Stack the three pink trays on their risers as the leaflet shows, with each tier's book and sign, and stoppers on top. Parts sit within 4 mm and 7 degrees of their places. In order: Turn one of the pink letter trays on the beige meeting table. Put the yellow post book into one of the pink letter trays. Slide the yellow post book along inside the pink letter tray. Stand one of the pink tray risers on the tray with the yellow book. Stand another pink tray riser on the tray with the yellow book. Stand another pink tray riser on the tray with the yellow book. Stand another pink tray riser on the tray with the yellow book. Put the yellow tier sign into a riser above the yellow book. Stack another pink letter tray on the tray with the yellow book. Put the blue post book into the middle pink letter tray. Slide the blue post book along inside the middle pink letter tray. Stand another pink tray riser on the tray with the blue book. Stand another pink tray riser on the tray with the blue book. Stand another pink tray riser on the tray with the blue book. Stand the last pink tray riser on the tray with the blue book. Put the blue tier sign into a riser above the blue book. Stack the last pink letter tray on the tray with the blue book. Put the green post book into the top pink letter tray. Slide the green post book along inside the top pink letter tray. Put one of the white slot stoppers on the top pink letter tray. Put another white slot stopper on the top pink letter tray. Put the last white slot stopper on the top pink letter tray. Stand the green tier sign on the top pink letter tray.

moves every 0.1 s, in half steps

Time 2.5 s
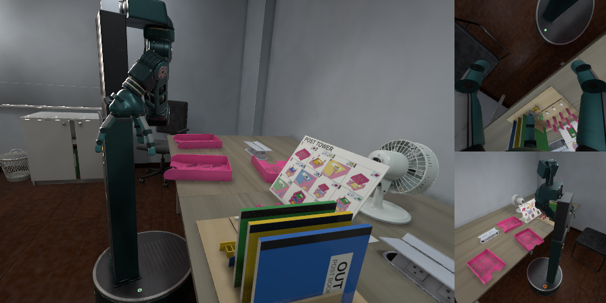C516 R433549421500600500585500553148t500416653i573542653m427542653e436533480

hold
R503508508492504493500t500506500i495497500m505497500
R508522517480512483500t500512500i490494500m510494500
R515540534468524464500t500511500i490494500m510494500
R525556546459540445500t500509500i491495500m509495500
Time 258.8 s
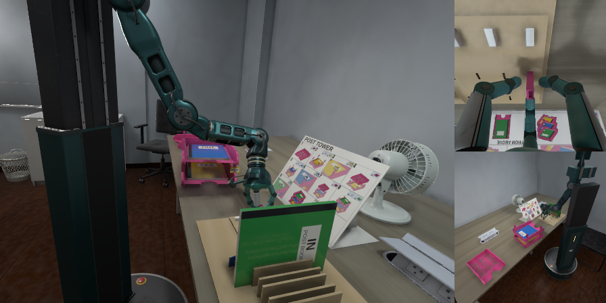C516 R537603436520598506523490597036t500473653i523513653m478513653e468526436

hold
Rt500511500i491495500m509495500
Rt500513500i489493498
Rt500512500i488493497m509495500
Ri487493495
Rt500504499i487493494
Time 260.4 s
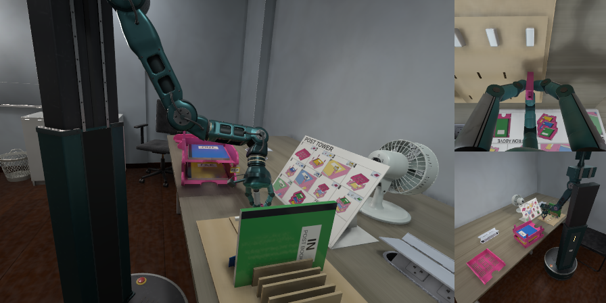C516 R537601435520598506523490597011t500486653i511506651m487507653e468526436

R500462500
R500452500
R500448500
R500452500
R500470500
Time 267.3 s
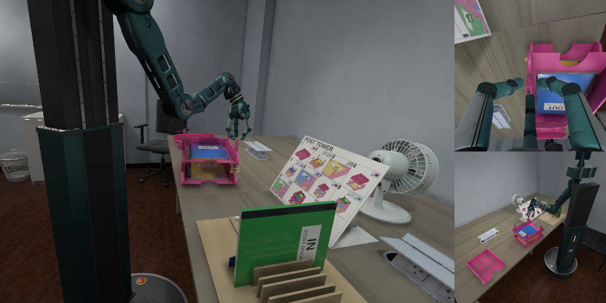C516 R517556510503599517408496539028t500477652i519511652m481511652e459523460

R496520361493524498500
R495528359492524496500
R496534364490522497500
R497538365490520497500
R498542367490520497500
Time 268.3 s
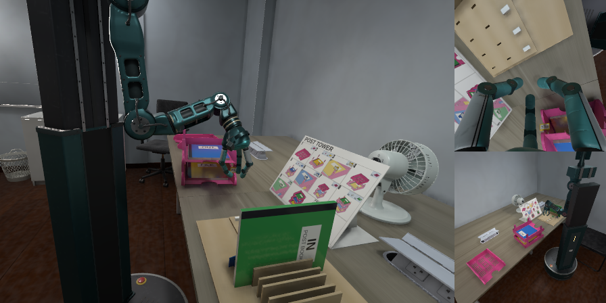C516 R515575440511599501428507569030t500477653i520512652m480511653e436534429

R498550370490520500500
R499548368490520500500
R498548367490518500500
R499548368489518498500
R497546372489518498500
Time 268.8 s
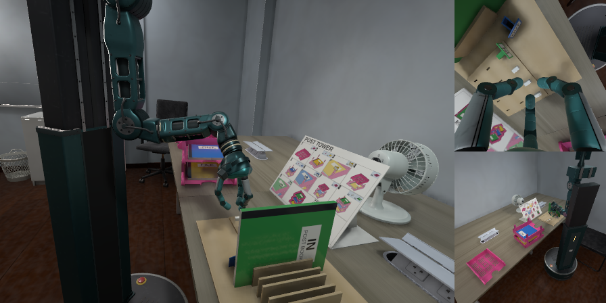C516 R514587406510599492441512580030t500477653i520512652m480511653e432534428

R498544380490518500500
R500540400490516500500
R503538423492512499500
R507534452
R510530473
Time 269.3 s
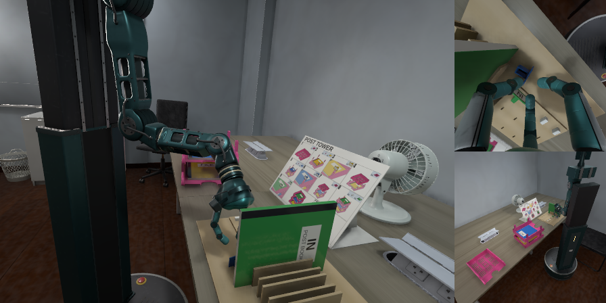C516 R514598383508599486451517585030t500477653i520512652m480511653e438534426

R509518488
R502508496
hold
hold
hold
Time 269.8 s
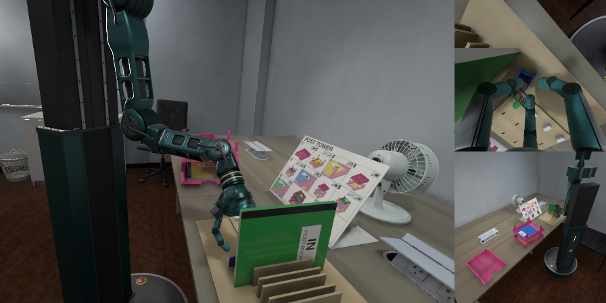C516 R514600381509598485451517585030t500477653i520512652m480511653e439534426

R501512502
R501524502
R501528502
R501526502
R500524500
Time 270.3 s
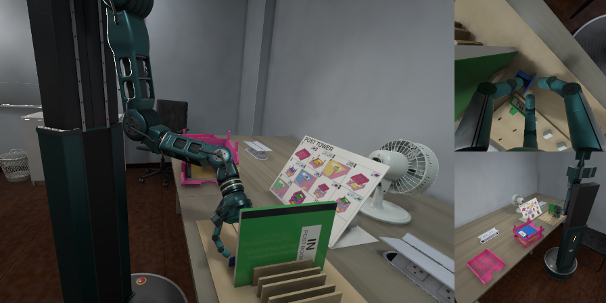C516 R515606382509598485451517585030t500477653i520512652m480511653e441534425

R500520500
R500512500
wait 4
R500502500
hold
hold
hold
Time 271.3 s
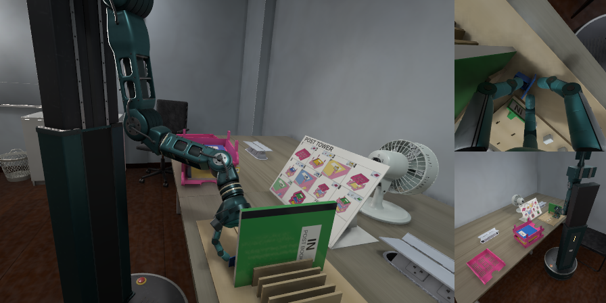C516 R515608382509598485451518585030t500477653i520512652m480511653e442533425

R494502509
R487502520
R485502526
R483500528t500501499
R483500528
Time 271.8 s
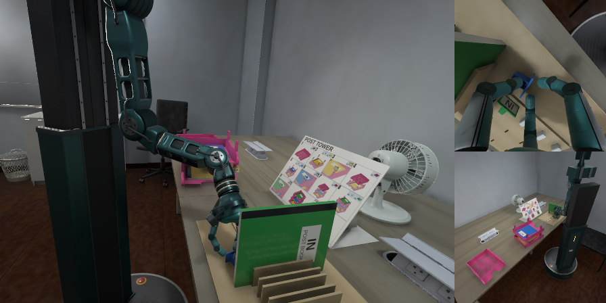C516 R512608387509598485451518585030t500476652i520512652m480511653e438534427

R485500526
R486500525t500501500
R486498525
R487488520
R492476513
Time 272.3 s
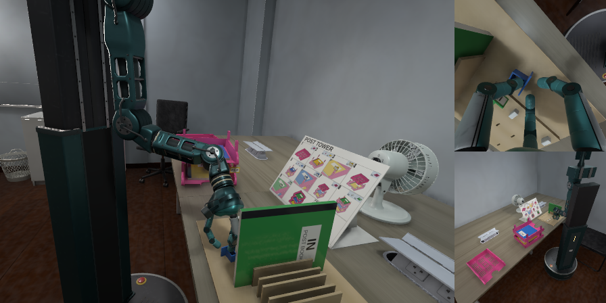C516 R508606393509598485451518585029t500477652i520512652m480511653e433534428

R498466501504500502500
R507464490506500505500
R516474475513500508500
R522484466517500510500
R520490463518500511500t500499500
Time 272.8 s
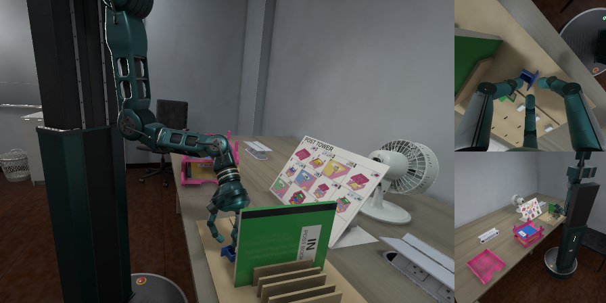C516 R511600388503600495450506586029t500477652i520512652m480511653e437534427

R517492470514500509500
R510494483509500506500
hold
hold
hold
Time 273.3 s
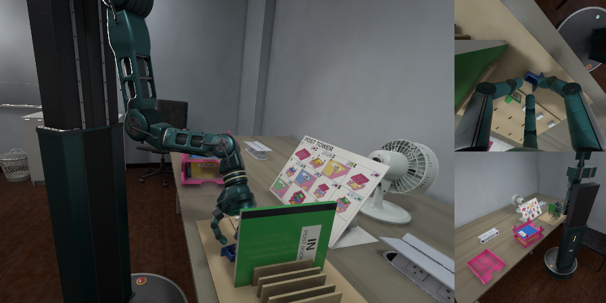C516 R513599385500600500450500586030t500476652i520512652m480511653e443533424

hold
hold
R502518496
R502532493
R502538493
R502532496
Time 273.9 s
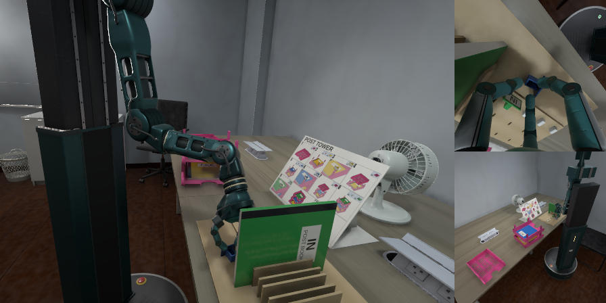C516 R513604384500600500450500586030t500476652i520512652m480511653e444533424

R502528499
R500524500
hold
hold
R500500500
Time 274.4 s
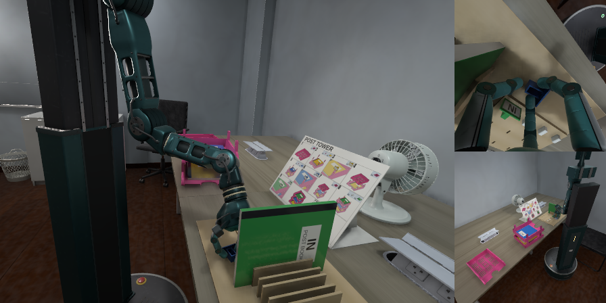C516 R513609384500600500450500587030t500476652i520512652m480511653e445533423

hold
Rt500508500i492495500m508495500
Rt500512500i488493497m512493496
Rt500510500i488493496m513493495
Ri486492493m515492492
Rt500504500i485491492m516491491
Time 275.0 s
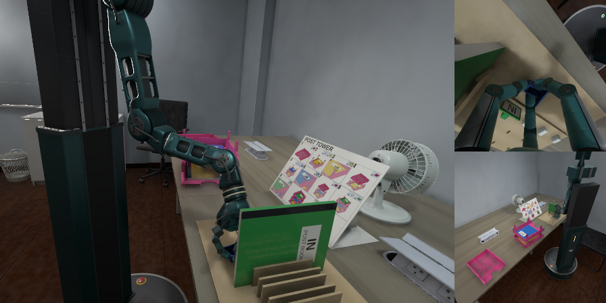C516 R513609384500600500450500587016t500486653i515509653m485508652e445533423

Rt500506499
Rt500508498
Rt500509497
Rt500509495
hold
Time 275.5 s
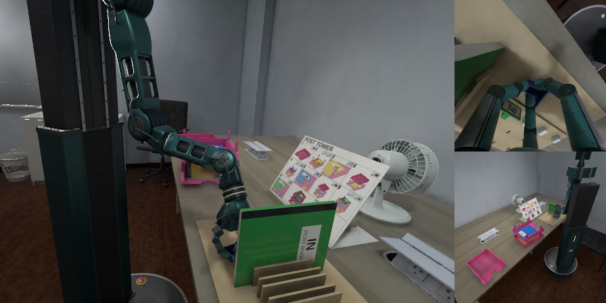C516 R513609384500600500450500587015t500487653i515509653m486508652e445533423

hold
hold
R500484500
R501468504502504499500
R499452526510518490500
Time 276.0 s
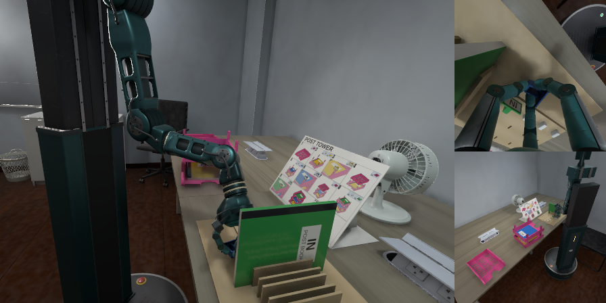C516 R513605385501600501452500588015t500487653i515509653m486508652e444533423

R499446553523536480500
R500450584536556468500
R504456606547570460500
R506460615552578459500
R506460615554578462500
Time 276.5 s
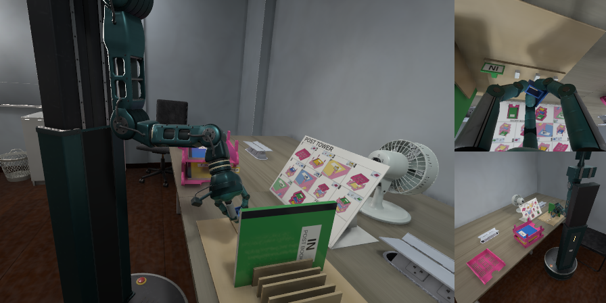C516 R515592409539589524501474597015t500487653i515509653m486508652e431534429

R508458611554574465500
R507456607555572469500
R506454602556568475500
R505452601557566480500
R506450598558564487500
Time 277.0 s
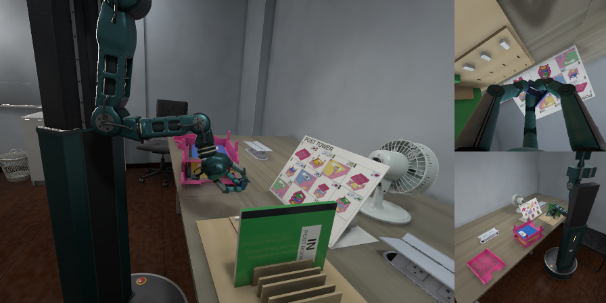C516 R518580436574563524540431560015t500487653i515509653m486508652e417533428

R507452597560564493500
R507454597561564502500
R508456601563564511500
R507458607564566522500
R508460614564566532500
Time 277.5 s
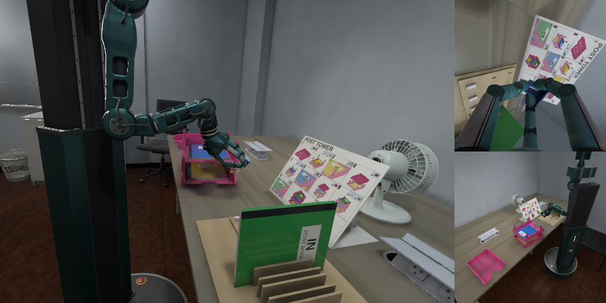C516 R519568461579560509561422487015t500487653i515509653m486508652e424534425

R507462620558564544500
R505464624551562552500
R501462629541560559500
R498458631534560562500
R496454632525560564500
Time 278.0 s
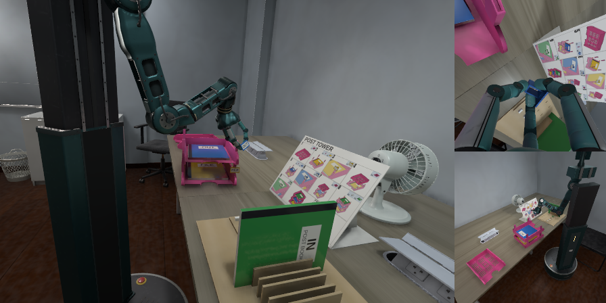C516 R519559492546589501562468429015t500487653i515509653m486508652e451531442

R494452629519560563500
R495452624515562556500
R498458614513564550500
R499478593511558539500
R501496569510548527500
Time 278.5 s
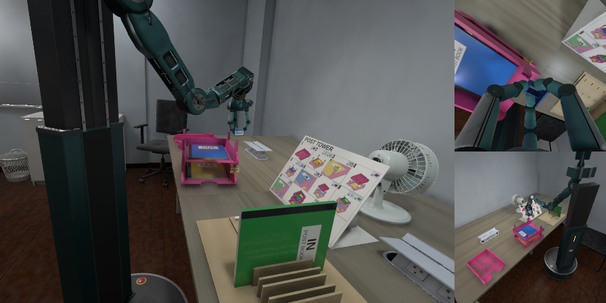C516 R517551519504600498524497403015t500487653i515509653m486508652e472517462

R500516537505528514500
R502526513
R500522500
hold
hold
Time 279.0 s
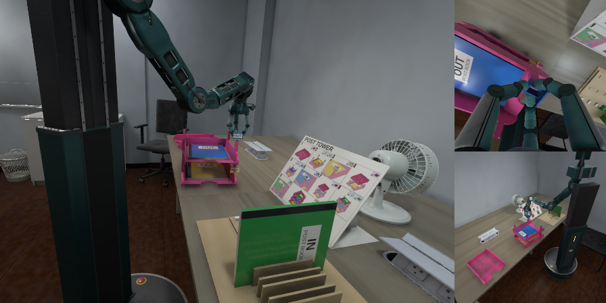C516 R517555522500600499516499401015t500487653i515509653m486508652e472516463

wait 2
R502502499
R500506497500500497500
R500508497
R499510498499500498500
R500508500
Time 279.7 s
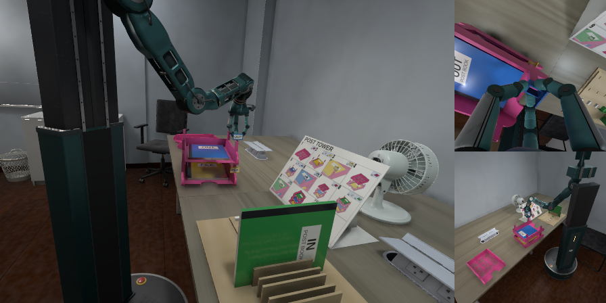C516 R517556522502600499516499401015t500487653i515509653m486508652e471516463

R500510500
R500510500
R500510500
R500510500
R500510500
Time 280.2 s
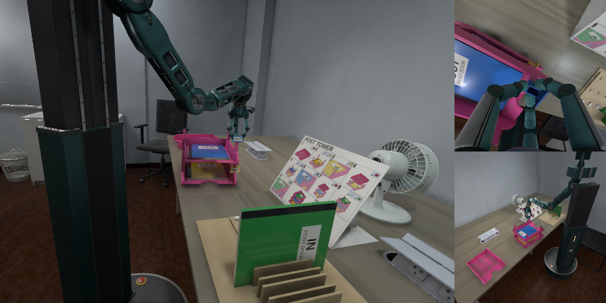C516 R517559522502600499516499401015t500487653i515509653m486508652e471517462

R500512500
R500512500
R500512500
R500510500
R499512498
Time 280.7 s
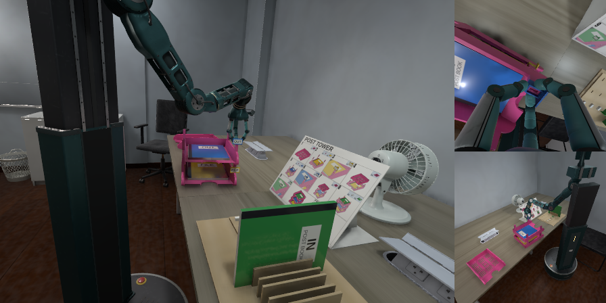C516 R517562522502600499516499401015t500487653i515509653m486508652e471517462

R499512498
R500512500
R501510502
R500510500
R499510498
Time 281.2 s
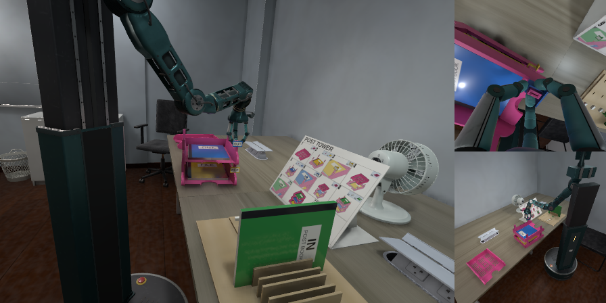C516 R517565522502600499516499401015t500487653i515509653m486508652e470517462

R499512498
R500512500
R500512500
R500510500
R500510500
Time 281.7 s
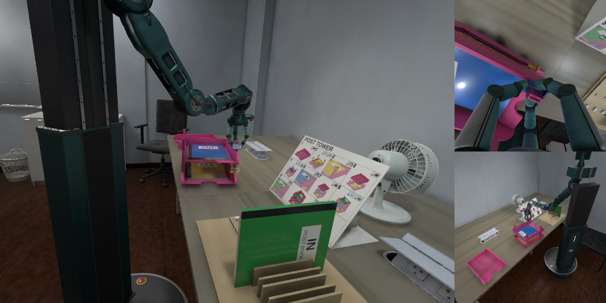C516 R517568522502600499516499401015t500487653i515509653m486508652e470518462

R500510500
R500512500
R500512500
R500508500
R500504500
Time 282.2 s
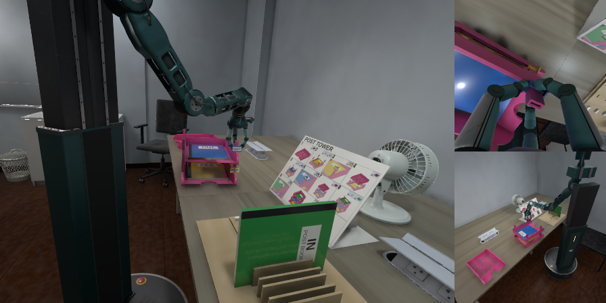C516 R517570522501600499516499401015t500487653i515509653m486508652e470518461

hold
hold
Rt500489498i508505500m492505500
Rt500491498i508504499m492504499
Rt500491497
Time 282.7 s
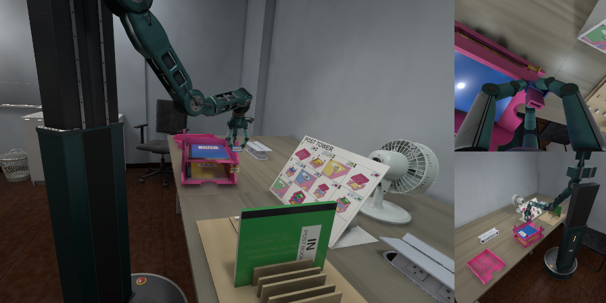C516 R517571522502600499516499401025t500481651i519511652m482511652e470518461

Rt500492500i505503500m495503500
Rt500496502i500500501m499500501
Rt500499502m501499501
Rt500502502i498499501
Ri498499500
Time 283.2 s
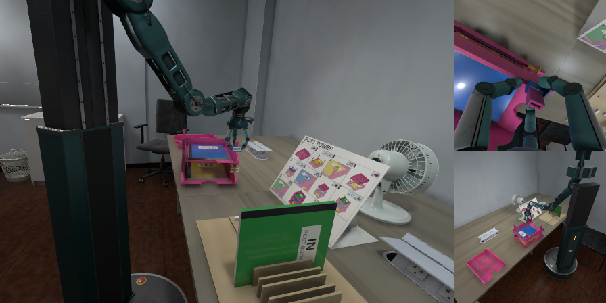C516 R517571522502600499516499401033t500475652i522512653m479512652e470518461

Rt500501500
hold
hold
R500476500t500495500i504502500m496502500
R500452500
R502430499
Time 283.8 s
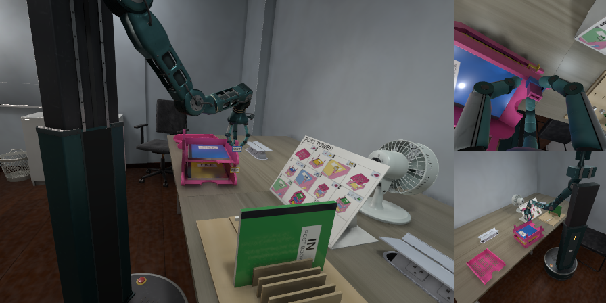C516 R517564522502600499516499401038t500472653i523514653m476514652e470518462

R500424497t500499500
R500426500
R500440500
R500464500
hold
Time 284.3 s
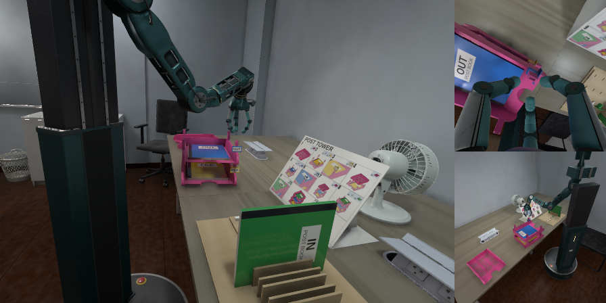C516 R517550522502600499516499401040t500471653i524514653m476514652e472515464

hold
hold
B498500500
B493500498
B486500496
B478500494
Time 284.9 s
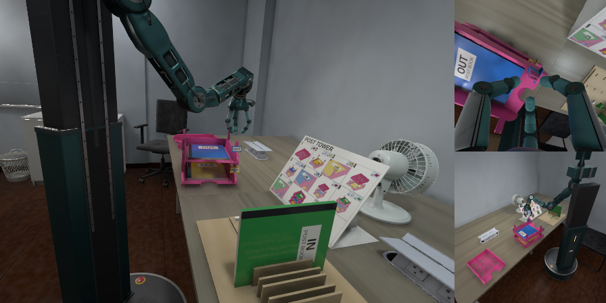C516 R516550522501600499516499401040t500471653i524514653m476514652e470515465

R494498502 B470500492
B462500490
B456501488
B450501486
B444501486
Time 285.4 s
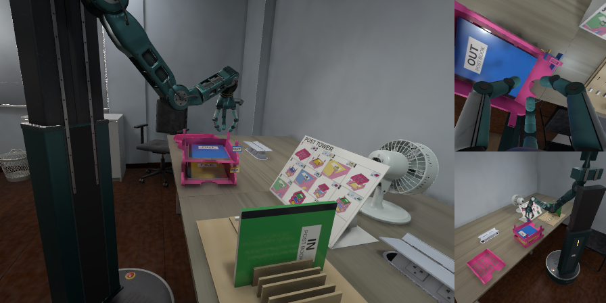C516 R500550526501600499512499401040t500471653i524514653m476514652e453515470

B438501486
B434501484
B430501483
B427501483
B425501482
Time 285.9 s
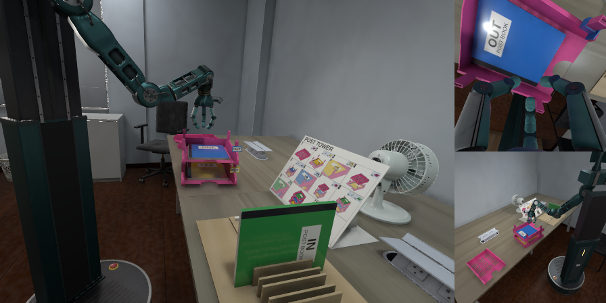C516 R473550534501600499506499400040t500471653i524514653m476514652e423515480

B424501481
B424501480
B424502480
B425501481
B427501483
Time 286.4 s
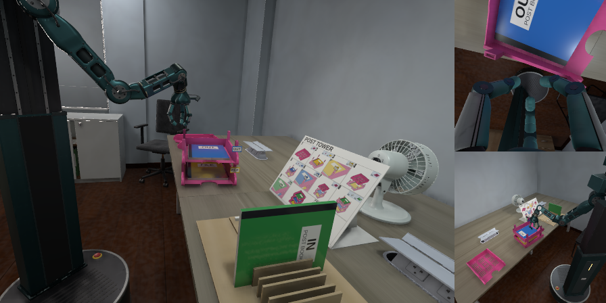C516 R444550544501600499499499400040t500471653i524514653m476514652e390515494

B430501484
B434501483
B438501485
B443501486
B449501487
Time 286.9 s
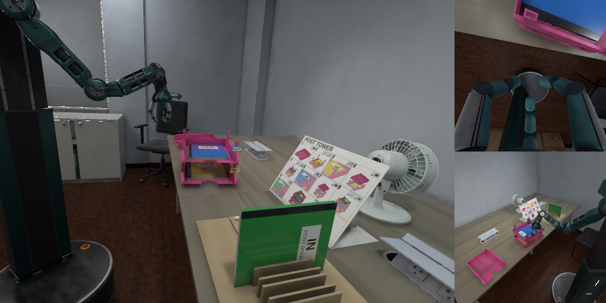C516 R419550555502600499494499400040t500471653i524514653m476514652e363515508

B455501489
B463501491
B470500494
B477500496
B485500497
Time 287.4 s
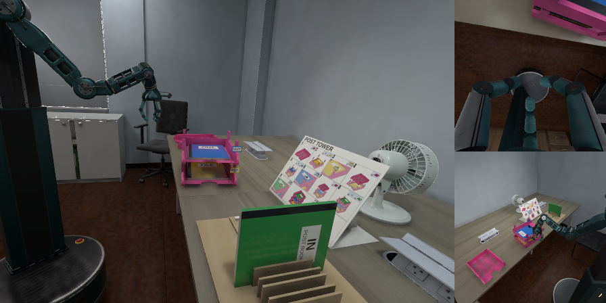C516 R405550562502600499491499400040t500471653i524514653m476514652e348515516

B493500498
B498500503
B500500512
B500500523
B500500534
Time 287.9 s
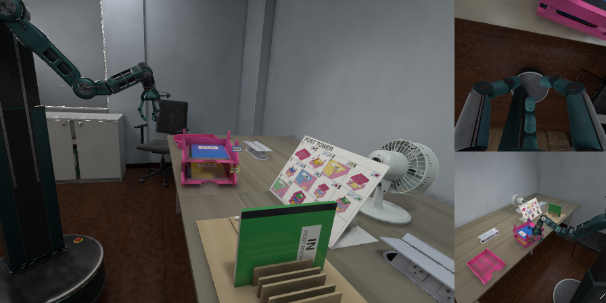C516 R403550565501600499493499400040t500471653i524514653m476514652e346515519

R496500505 B500500544
B500500553
B500500561
B500500568
B500500575
